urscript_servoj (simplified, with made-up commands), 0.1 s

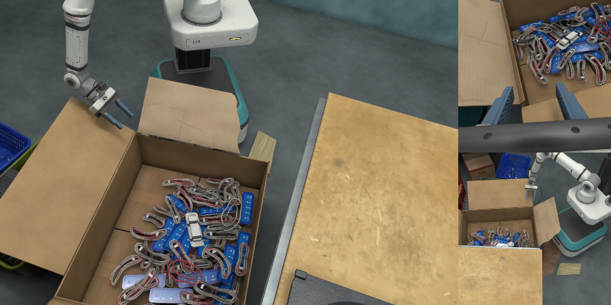R joints 69 71 93 50 61 15, 355 -353 460, 48 62 -62, 79 -61 0, 58. Torso joints 282. Camera 1317 -263 1498, -57 20 -80, 24 97 7
servoj([1.2052, 1.2462, 1.6236, 0.8730, 1.0638, 0.2604])
rq_move(120)
set_torso([0.282])

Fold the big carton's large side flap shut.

servoj([1.2649, 1.2422, 1.5964, 0.7069, 1.1261, 0.2479])
